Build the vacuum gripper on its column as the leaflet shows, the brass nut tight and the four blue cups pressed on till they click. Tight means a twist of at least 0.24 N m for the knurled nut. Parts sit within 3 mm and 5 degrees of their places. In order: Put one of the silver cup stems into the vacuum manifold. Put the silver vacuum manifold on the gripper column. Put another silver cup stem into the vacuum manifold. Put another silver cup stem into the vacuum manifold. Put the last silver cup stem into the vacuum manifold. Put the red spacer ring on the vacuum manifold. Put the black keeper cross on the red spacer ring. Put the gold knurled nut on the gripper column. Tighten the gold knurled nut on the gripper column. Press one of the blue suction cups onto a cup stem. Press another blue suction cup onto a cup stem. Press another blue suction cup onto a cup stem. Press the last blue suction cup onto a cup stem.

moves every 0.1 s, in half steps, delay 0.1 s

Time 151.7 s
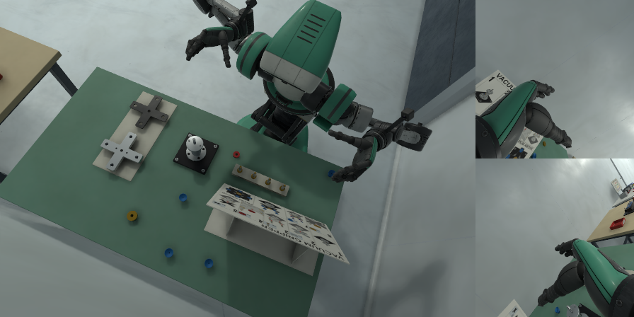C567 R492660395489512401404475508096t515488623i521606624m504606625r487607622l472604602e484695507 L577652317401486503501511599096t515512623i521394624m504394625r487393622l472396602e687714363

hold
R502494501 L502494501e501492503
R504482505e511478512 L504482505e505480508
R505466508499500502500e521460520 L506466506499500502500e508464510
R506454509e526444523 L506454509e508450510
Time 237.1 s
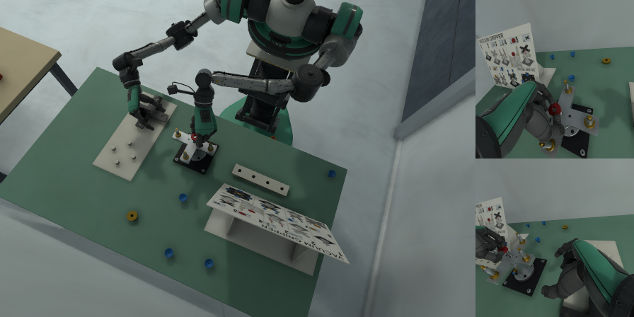C567 R443721376571564471462500408046t515505624i515589625m506544574r490540566l479539559e456722481 L479717356473596491470500595013t518473607i517435608m507456568r490458560l478460554e571674388

L497508498
L498510499
L500512500
L500512500
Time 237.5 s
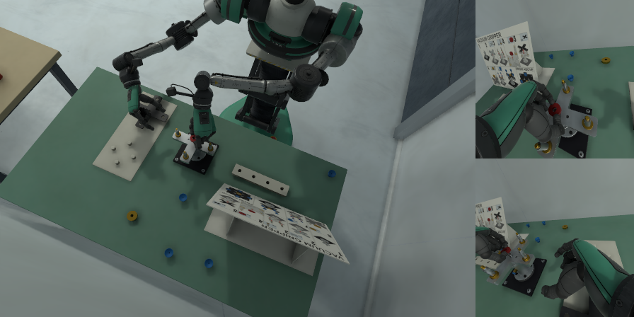C567 R443721376571564471462500408046t515505624i515589625m506544574r490540566l479539559e456722481 L479719355473596491470500595013t518473607i517435608m507456568r490458560l478460554e570675388

L500510500
L500510500
L502510501
L502512501
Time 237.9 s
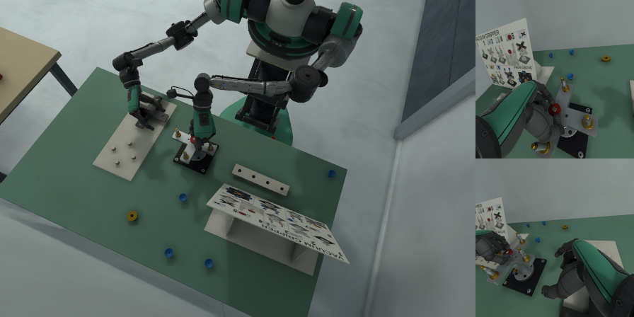C567 R443721376571564471462500408046t515505624i515589625m506544574r490540566l479539559e456722481 L479721355473596491470500595013t518473607i517435608m507456568r490458560l478460554e570677388

L500512500
L500512500
L500510500
L500508500
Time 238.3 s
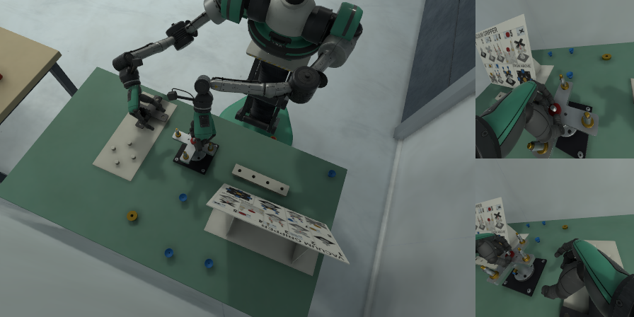C567 R443721376571564471462500408046t515505624i515589625m506544574r490540566l479539559e456722481 L479724355473596491470500595013t518473607i517435608m507456568r490458560l478460554e570678388

hold
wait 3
Li501502499
L500498500t500499500i500501500
Lt500501500i500499500
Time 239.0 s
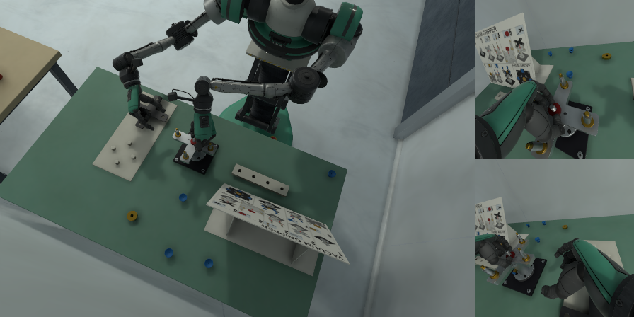C567 R443721376571564471462500408046t515505624i515589625m506544574r490540566l479539559e456722481 L479724355473596491470500595013t518473607i518435608m507456568r490458560l478460554e570678389

Lt500502500i500498500
Lt500503500i500498500
Lt500503501i500497500
Lt499506500i499493499m500500502r500500502l500500502
Lt499504499m500500504r500501503
Lm500500505r500502503
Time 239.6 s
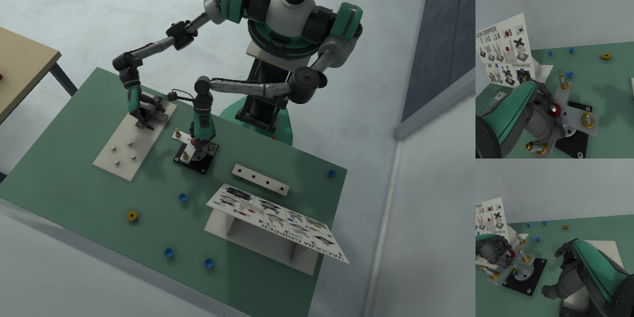C567 R443721376571564471462500408046t515505624i515589625m506544574r490540566l479539559e456722481 L479724355473596491470500595022t517479607i517429608m507456569r490458562l478460555e570678389

Lt499500500r500501503l500500502
R497500508502504501500 L502490501501502503500
R491504518506510506500 L504474500500508507500m500500501r500500502
R483506532508518510500 L507456500500514512500l501501502
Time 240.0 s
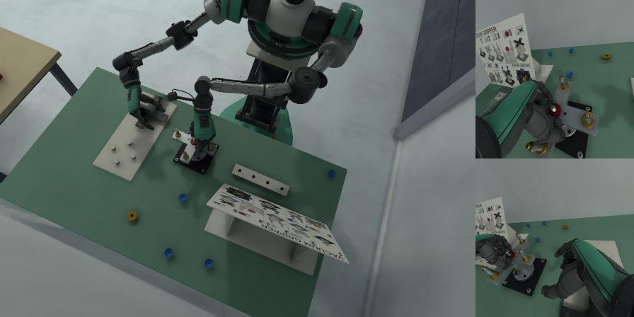C567 R443721377570565470460501408046t515505624i515589625m506544574r490540566l479539559e456722483 L479723355471595492471499596024t516480607i517426607m507456573r490460565l478460558e572678387

R478510543511526512500 L510442499501520517500e549478467
R475512551515530514500t500499500 L519440496501524522500
R473512554517532515500 L537442490501528524500
R469514556517532515500 L558458482503530525500
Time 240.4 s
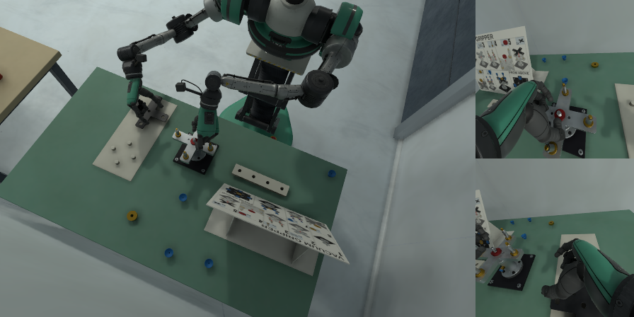C567 R437724386557574464443504418047t515504624i515589625m506544574r490540566l479539559e455721496 L481712355458591497486497599024t516480607i517426607m507456574r491460566l479461559e586675379

R466518561517532515500i500501500 L578476478502530527500
R467520560517532515500 L587496474502530527500e645528472
R472522553517532515500 L589512475502530527500
R477524540517532515500 L588526477503530525500
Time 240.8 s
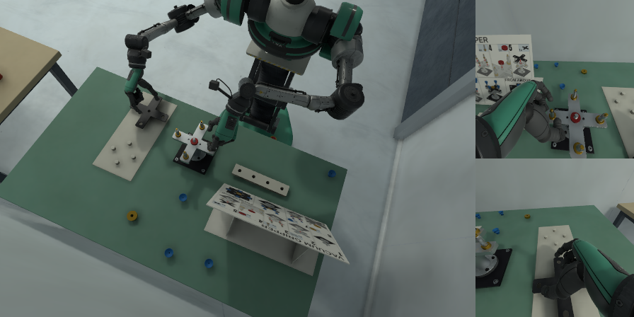C567 R430728398540583461425505434047t515504624i515589625m506544574r490540566l479539559e457720508 L496707351443582508508495600024t516480607i517426607m507456574r491460566l479461559e615680373

R485526528517532515500 L586544476501530524500
R493526515517530515500 L579548476501528524500
R500528500515526514500 L567548480501524522500e593524528
R503528495513522510500 L553540483501520517500
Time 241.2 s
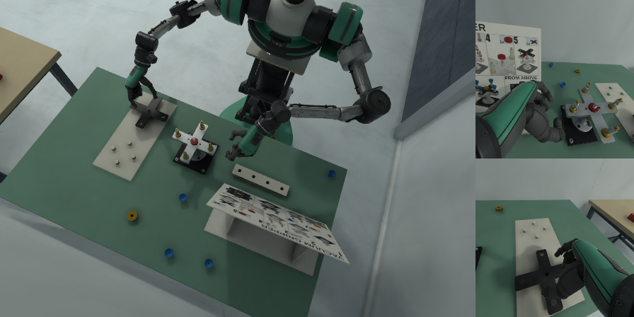C567 R427733403522591464412502452047t515504624i515589625m506544574r490540566l479539559e457720510 L513715347433571522529498596024t516480607i517426607m507456574r491460566l479461559e638688378

R504526493509518508500 L538532488501516513500
R503518495506512506500 L524520492501510510500
hold
hold
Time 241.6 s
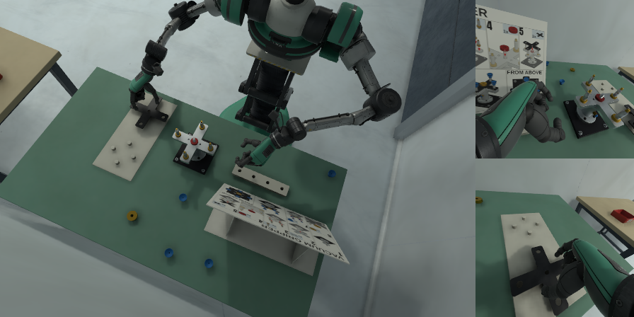C567 R427738402513593467407500463047t515504624i515589625m506544574r490540566l479539559e457720508 L519720345429564529538500593024t516480607i517426607m507456574r491460566l479461559e644690381

R500500500
hold
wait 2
R503510495
R505522489500498500500
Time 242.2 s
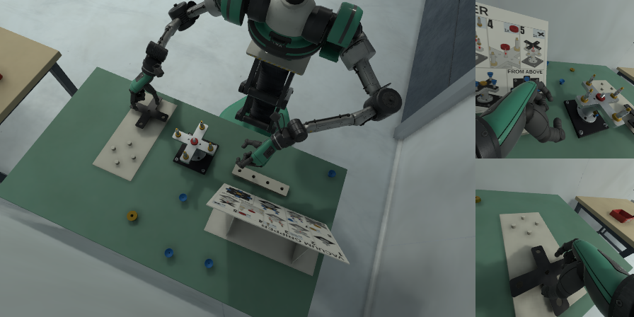C567 R427739401513593467407500463047t515504624i515589625m506544574r490540566l479539559e457720507 L519720345429564529538500593024t516480607i517426607m507456574r491460566l479461559e644689380

R504526490
R502526497t501502500i500497500
R500522500t501505500i500495500
R500516500t500505500
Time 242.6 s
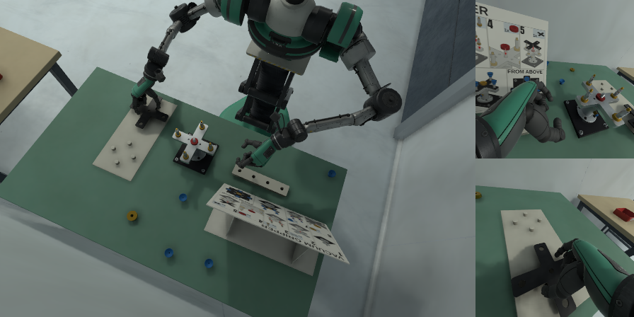C567 R428744400514593467408500462044t515506624i515587625m506544574r490540566l479539559e458722507 L519721345429564529538500593024t516480607i517426607m507456574r491460566l479461559e644689380

R500508500t500504500i500495500
Rt500504500i500495500
Rt500504500i500495500
Rt500504500i500495500
Rt499500500i500499500
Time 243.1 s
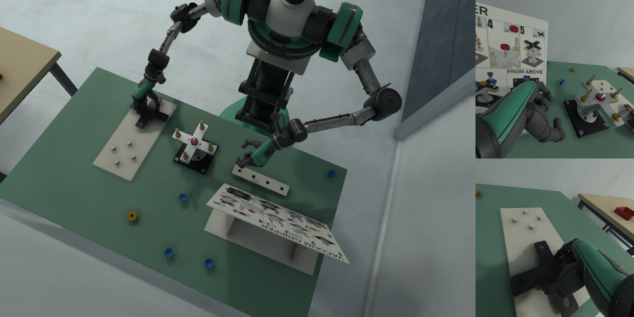C567 R428745400514593467408500462036t515511624i515581626m506544574r490540566l479539559e458722507 L519720345429564529538500593024t516480607i517426607m507456574r491460566l479461559e644689380

Rt500506500i500494500m500500499r500500499l500500499
Rt501511499i501489499m500500497r500500497l500500497
Rt501515498i501486498l501500497
Rt501514499m500500497r500500497
Rt501515498i502484497m500500497r500500497l501501497
R502496501m500500497
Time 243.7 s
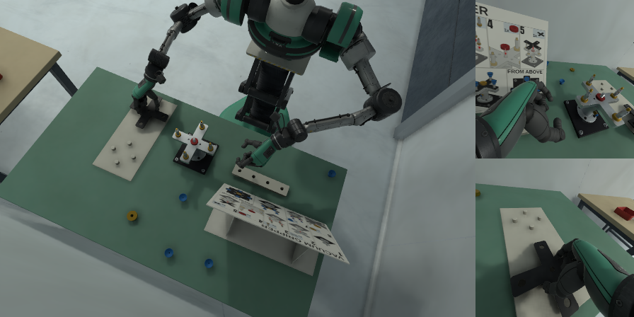C567 R428746400514593467408500462034t515513624i515579625m506544570r490540562l479539556e458722507 L519720345429564529538500593024t516480607i517426607m507456574r491460566l479461559e644689380

R502480501i501485498m500500497r500500497l500500498
R500460500m500500497r500500497l500500498
R506438494
R517424487m500500497r499501498l500501498
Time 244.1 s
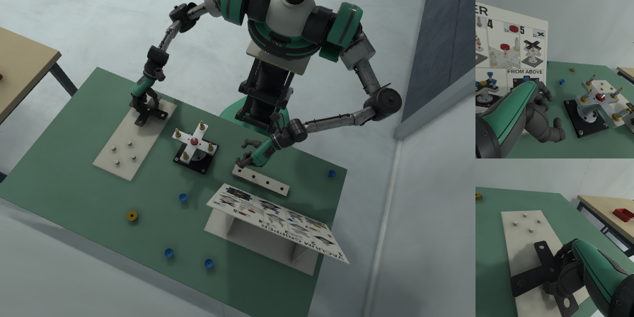C567 R428739400514593467408500462033t515513624i515579625m506544566r491540559l479540553e457721506 L519720345429564529538500593024t516480607i517426607m507456574r491460566l479461559e644689380

R536416473
R553414457
R563418448m500501498r500501499l500501499
R569422442
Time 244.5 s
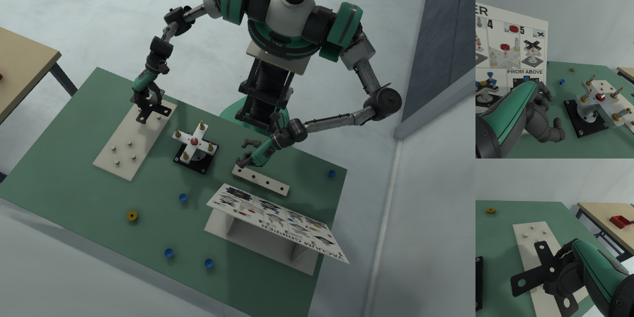C567 R438722392513593467407500462034t515513624i515579625m506544564r490541557l479541552e452717493 L519720345429564529538500593024t516480607i517426607m507456574r491460566l479461559e644689380

R576430439
R577436437r500501499
R581444435
R583454432
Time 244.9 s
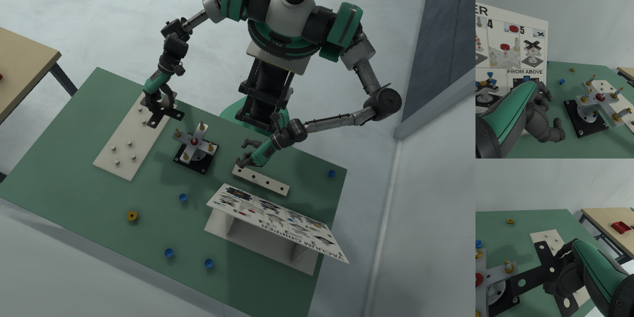C567 R453708379513594467407500462034t515513624i515579625m506545563r490542556l478541551e454715471 L519721345429564529538500593024t516480607i517426607m507456574r491460566l479461559e644689380

R588464428
R588474428
R580488437
R567500445e534488446
